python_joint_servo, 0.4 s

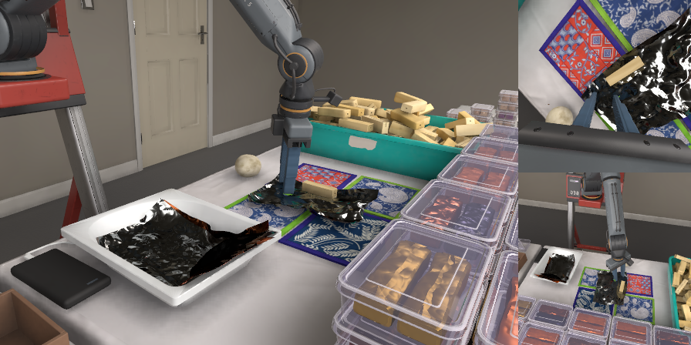R joints -22 47 92 13 45 -29, 617 275 22, -12 12 -99, 65 -74 -17, 38. Torso joints 591. Camera 1018 -476 352, -50 79 -34, 84 55 4
arm.servo_j([-0.385, 0.812, 1.610, 0.225, 0.793, -0.504])
arm.gripper.move(0.038)
torso.move(0.591)

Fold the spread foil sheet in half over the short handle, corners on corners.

arm.servo_j([-0.440, 0.791, 1.652, 0.109, 0.729, -0.366])
arm.gripper.move(0.058)
